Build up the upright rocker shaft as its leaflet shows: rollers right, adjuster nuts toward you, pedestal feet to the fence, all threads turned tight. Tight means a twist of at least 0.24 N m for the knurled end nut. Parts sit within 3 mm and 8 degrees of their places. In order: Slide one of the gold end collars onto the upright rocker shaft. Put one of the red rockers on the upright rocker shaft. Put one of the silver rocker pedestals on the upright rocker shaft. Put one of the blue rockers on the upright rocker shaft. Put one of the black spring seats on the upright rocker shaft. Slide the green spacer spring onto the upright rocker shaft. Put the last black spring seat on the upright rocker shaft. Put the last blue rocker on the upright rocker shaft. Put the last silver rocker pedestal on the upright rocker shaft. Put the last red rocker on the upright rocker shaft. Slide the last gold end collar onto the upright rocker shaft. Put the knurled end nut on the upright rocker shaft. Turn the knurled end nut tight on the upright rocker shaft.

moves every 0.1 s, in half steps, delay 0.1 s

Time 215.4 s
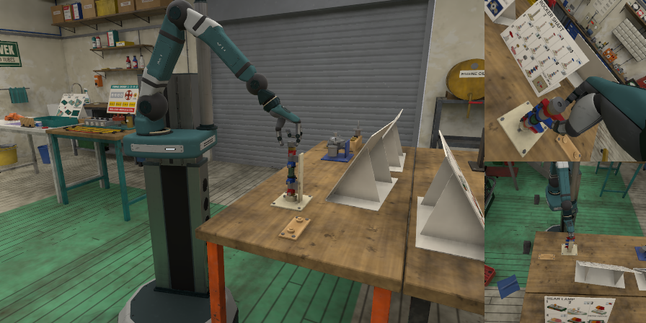C515 R544561534500600500597500477020t516521624i515569625m507543574e449450553

R515502508500498500500i500502500
R495498519500496498500i499506501
R496498524500496498500t504507500i499507501
R504500524500496500500t505507500
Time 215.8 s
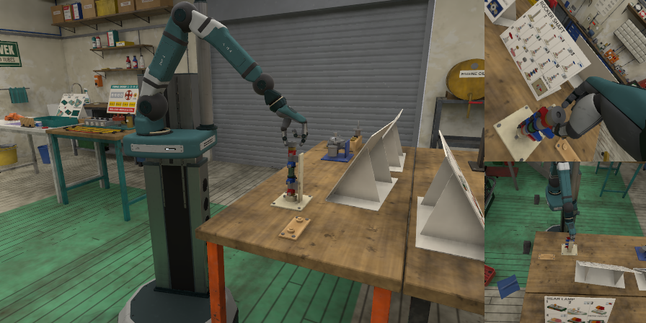C515 R548561535499600500598501479024t511517624i516568624m507543574e453451553

R511500521500496500500t506508500
R518500517500496500500t506510499
R515500514t505511499
R478500515500498498500t502512499
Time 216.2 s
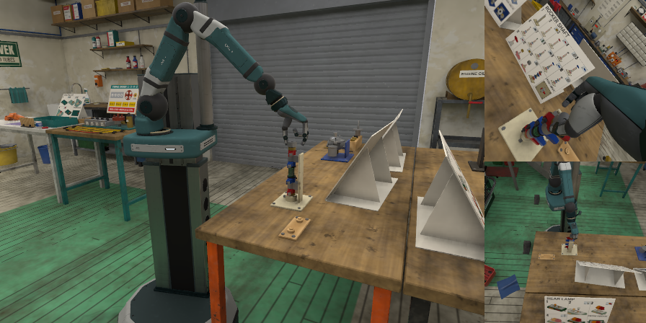C515 R549561540499600500598501482026t517517625i515572625m507543574e454452554

R439498514t500511499
R447498505500500500500t498505499
R484500492500502500500t497497500
R507504481500504502500t497494501
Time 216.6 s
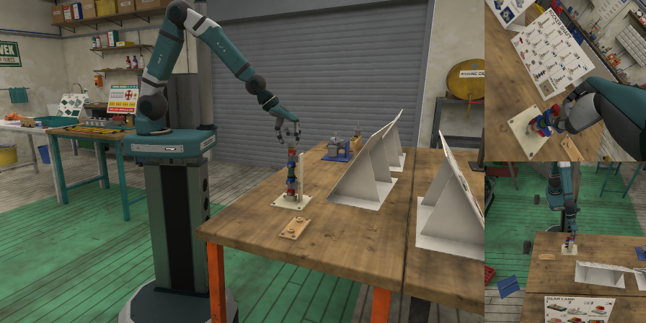C515 R542561542500600500598500482018t518528624i515578626m507543574e449449555

R504502474500506502500i500494500
R492500473500506500500i499494499
R485500476500506500500i500493499
R480500481i500490499
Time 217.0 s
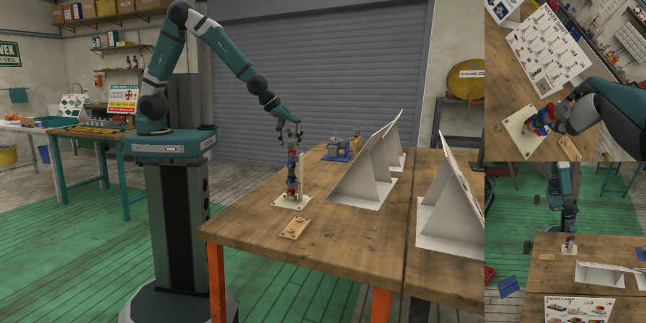C515 R543561538501600500598499479024t515522625i515578626m507543574e449449554

R484500484500504502500i500488499
R520502484i501487499
R560502484i502486498
R551502494500498500500
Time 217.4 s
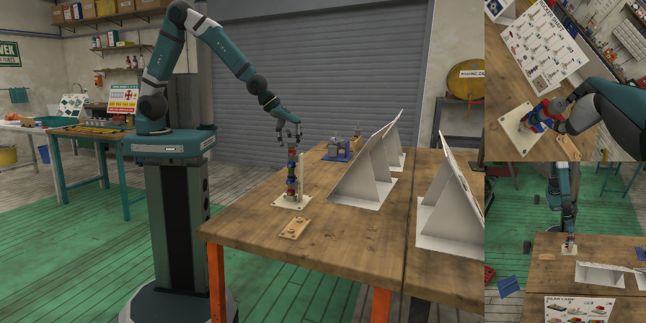C515 R544561534500600500597500477020t515522625i515569625m507543574e449450553

R515500508i500502500
R495498519500496498500t503506499i499506501
R496500524t505506499i499507501
R506500524500496500500t506506499
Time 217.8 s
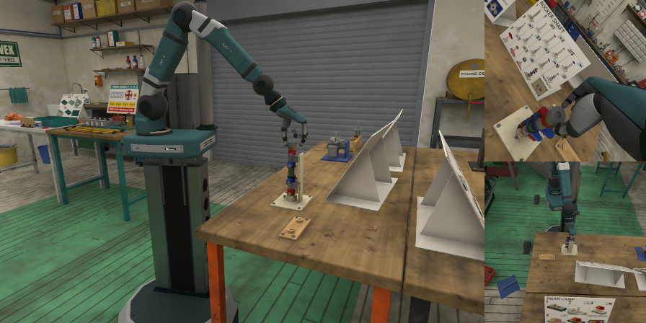C515 R547561536500600500598500479024t511517625i515570625m507543574e453451553

R511498521500496500500t507508499
R518498517500496500500
R515500514t504511498
R476500515500498498500t502511498
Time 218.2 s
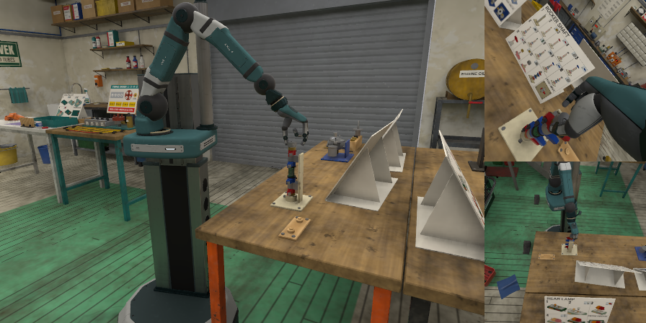C515 R549561540499600500598501482026t517517625i515572625m507543574e454452554

R438500516t500511498
R447498505500500500500t498504500
R485500492500502500500t497497501
R507502479500504502500t497494502i500494500
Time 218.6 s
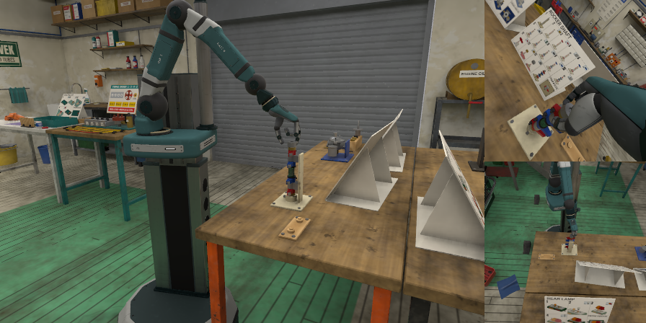C515 R542561542500600500598499482019t518527623i515578626m507543574e449449555

R504500474500506502500t498495501i500494500
R492500473500506500500i500494499
R487502476500506500500i500492499
R481502479i500490499
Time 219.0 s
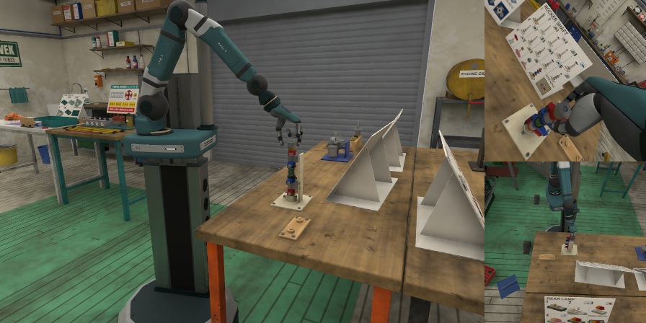C515 R543561538501600500598499479024t515522624i515578626m507543574e449449554

R479500484500504502500i500488499
R500500485i501487498
R524502487i501485498
R527502492i502488498
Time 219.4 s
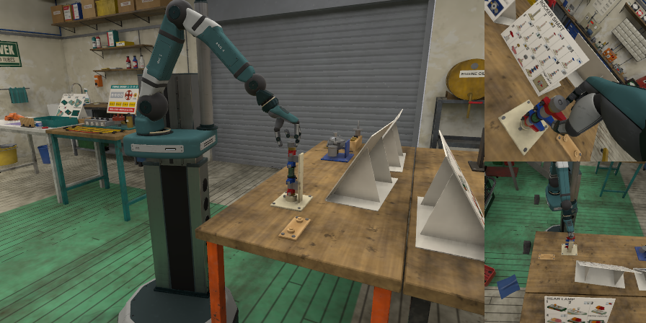C515 R542561535500600500597500477022t515521624i515572625m507543574e448449553

hold
R502498500i500503501
Ri499507501
Ri499507501
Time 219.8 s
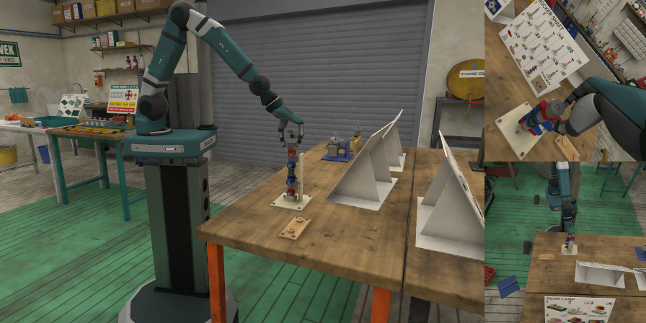C515 R544561534500600500597500477018t515521624i516565624m507543574e451450553

hold
R511500499
R530500495
R532500498
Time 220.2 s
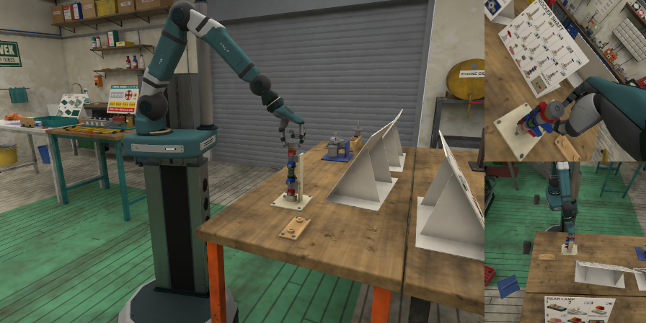C515 R545561534500600500597500477021t515521624i515572625m507543574e452451553

R513500507500498500500
R496500516t502506500
R495500521500496498500t504508500
R500500525500496500500t506508500
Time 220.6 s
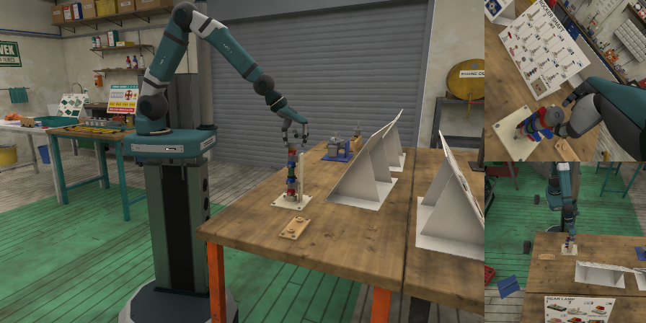C515 R548561535499600500598500478026t511517624i515572625m507543574e454452552

R506500524500496500500t507509499
R514500520500496500500t507510499
R521500516t506511498
R499500514500498498500t504512498
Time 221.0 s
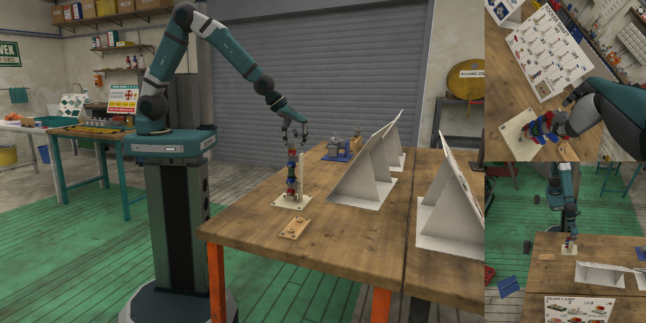C515 R549561540499600500598501482027t517516625i515572625m507543574e454452554

R453500515t501512498
R437498511t499509499
R465498500t497499500
R499502487500502502500t496494501
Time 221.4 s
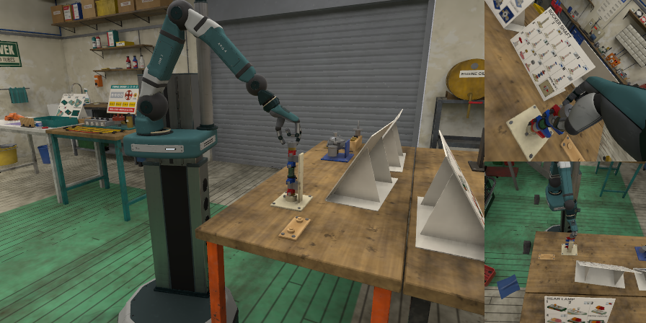C515 R542561542501600500598499482017t519528623i515578626m507543574e449449555

R506502477501504502500i500493499
R499500473500506500500i500494499
R490500475500506500500i500493499
R483500477t500499500i500491499
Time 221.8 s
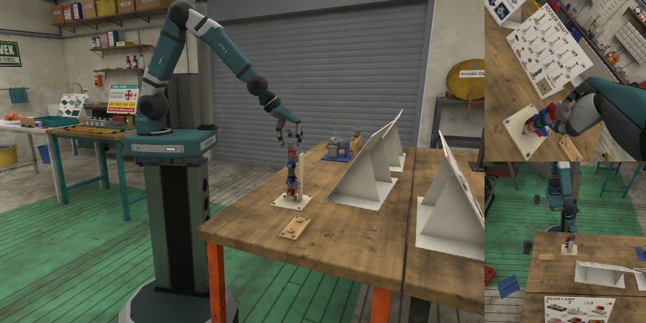C515 R543561539501600500598499480023t515522624i515577626m507543574e450450554

R478500482500504502500i500490499
R498500483i501488499
R543502484i501487498
R561502488i502488498
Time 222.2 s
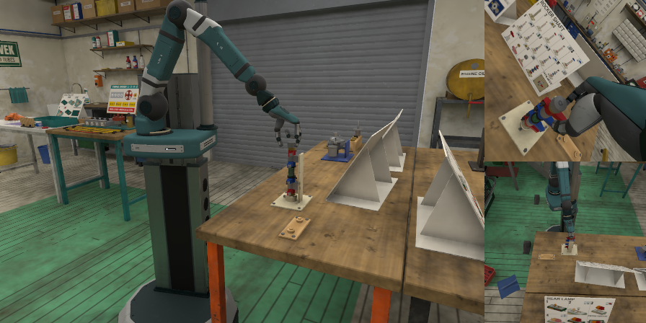C515 R541561535500600500597500477023t515522624i514576626m507543574e449449553

R533502500i500498500
R501498513500498498500i500505501
R494498523500496498500t503507500i499506501
R501500527500496500500t505507500i500505501
